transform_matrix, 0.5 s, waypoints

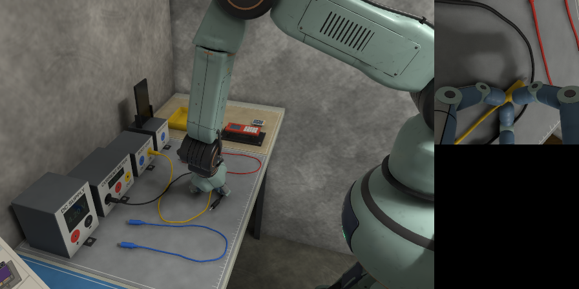R 441 -109 6, 7 -54 -84, -80 -53 27, 9, tips 0 -11 133, 13 8 132, -10 6 133. Base. Camera 210 597 625, 25 -80 -54, -95 -30 0
matrix: 0.596 -0.800 0.073 0.441 -0.652 -0.534 -0.538 -0.109 0.469 0.273 -0.840 0.006; gripper: 0.009; thumb: 0.000 -0.011 0.133; index: 0.013 0.008 0.132; middle: -0.010 0.006 0.133
base: 0.000 0.000 0.000

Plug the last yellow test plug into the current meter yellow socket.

matrix: 0.596 -0.800 0.074 0.441 -0.651 -0.535 -0.538 -0.109 0.470 0.273 -0.839 0.005; gripper: 0.000; thumb: 0.000 -0.006 0.130; index: 0.008 0.004 0.130; middle: -0.004 0.003 0.129
